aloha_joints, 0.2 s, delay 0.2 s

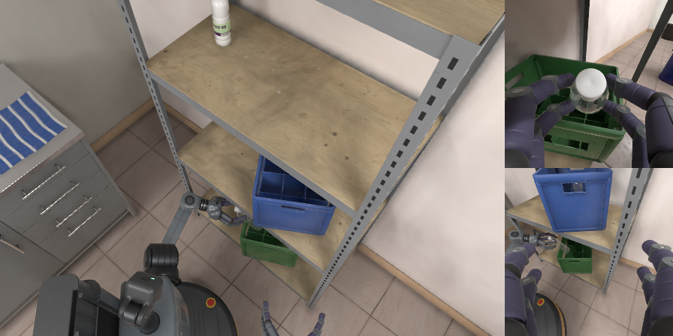R joints 54 39 -10 116 -83 87 -99, 495 -48 905, 30 84 -46, 94 -34 -1, 151, tips 22 -87 176, 22 87 176, -22 87 176, -22 -87 176. L joints -25 -7 64 116 -90 77 -164, 395 510 477, 92 -23 -30, -23 -97 6, 39, tips 23 30 175, 22 -29 174, -22 -29 175, -22 30 175. Torso joints 186. Camera 364 -232 2132, 6 51 -86, 99 -14 -2
[-0.442, -0.124, 1.116, 2.017, -1.576, 1.348, -2.869, 0.26, 0.023, 0.030, 0.175, 0.022, -0.029, 0.174, -0.022, -0.029, 0.175, -0.022, 0.030, 0.175, 0.940, 0.688, -0.182, 2.031, -1.442, 1.527, -1.735, 1.00, 0.022, -0.087, 0.176, 0.022, 0.087, 0.176, -0.022, 0.087, 0.176, -0.022, -0.087, 0.176, 0.186]

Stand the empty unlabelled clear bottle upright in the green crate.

[-0.342, -0.059, 1.046, 1.924, -1.788, 1.181, -2.786, 0.16, 0.023, 0.023, 0.174, 0.021, -0.020, 0.172, -0.023, -0.017, 0.171, -0.023, 0.018, 0.172, 0.944, 0.687, -0.184, 2.029, -1.441, 1.528, -1.734, 1.00, 0.022, -0.087, 0.176, 0.022, 0.087, 0.176, -0.022, 0.087, 0.176, -0.022, -0.087, 0.176, 0.185]
